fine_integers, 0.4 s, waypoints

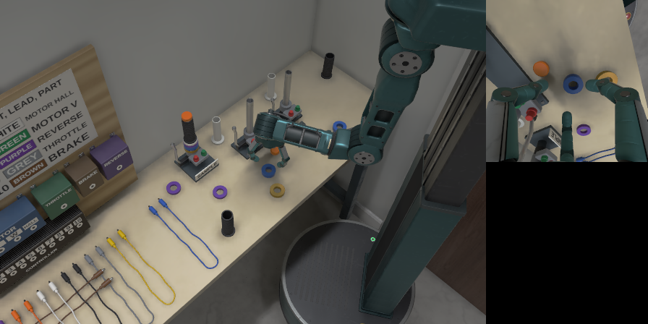R 358 -70 74, 1 0 -100, 4 100 0, 69, tips 0 -43 152, 37 21 152, -37 21 152. Base. Camera 210 829 1338, 15 -55 -82, -97 -24 -1
35800,-6988,7386,688,31348,-72,6901,0,-4292,15223,3700,2136,15203,-3704,2138,15228,0,0,0

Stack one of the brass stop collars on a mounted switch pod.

31019,-733,3548,2265,31359,40,6947,0,-4266,15230,3655,2110,15223,-3666,2145,15251,-17,0,-2
